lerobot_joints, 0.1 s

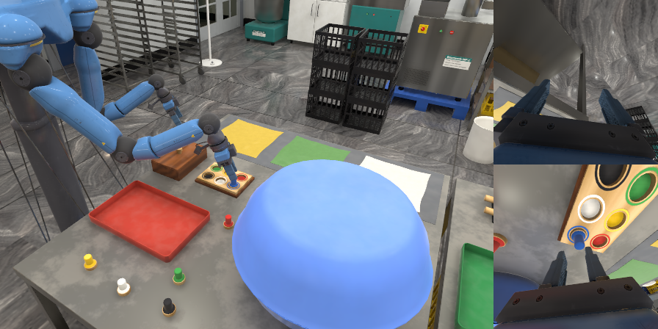R joints -2 33 82 0 -95 -1, 688 -190 88, 34 2 -94, -5 100 0, 36. L joints 24 -14 133 5 -98 -12, 387 331 34, 37 6 -93, -17 98 0, 94. Torso joints 675. Base. Camera 749 -1204 846, -1 82 -58, 100 1 1
{"right_j1.pos": -2.3, "right_j2.pos": 33.1, "right_j3.pos": 82.1, "right_j4.pos": 0.1, "right_j5.pos": -95.3, "right_j6.pos": -0.6, "right_grip.pos": 39, "left_j1.pos": 24.1, "left_j2.pos": -13.6, "left_j3.pos": 132.8, "left_j4.pos": 5.3, "left_j5.pos": -97.8, "left_j6.pos": -12.4, "left_grip.pos": 100, "t1.pos": 675.4, "forward.pos": 0.0, "left.pos": 0.0, "turn_left.pos": 0.0}

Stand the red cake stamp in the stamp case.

{"right_j1.pos": 1.1, "right_j2.pos": 33.5, "right_j3.pos": 83.0, "right_j4.pos": -0.3, "right_j5.pos": -96.5, "right_j6.pos": 0.6, "right_grip.pos": 42, "left_j1.pos": 24.0, "left_j2.pos": -13.6, "left_j3.pos": 132.8, "left_j4.pos": 5.3, "left_j5.pos": -97.8, "left_j6.pos": -12.3, "left_grip.pos": 100, "t1.pos": 675.4, "forward.pos": 0.0, "left.pos": 0.0, "turn_left.pos": 0.0}
